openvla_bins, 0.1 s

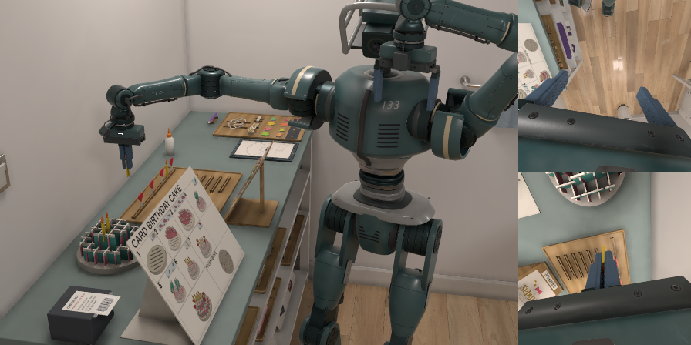R -390 -24 1953, 1 91 42, -98 -8 20, 3. L 317 -159 1447, 1 91 42, 85 21 -48, 110. Base. Camera 1001, -1 -91 -42

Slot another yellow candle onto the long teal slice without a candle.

125 136 111 128 128 128 0 128 128 128 128 128 128 255 128 128 128
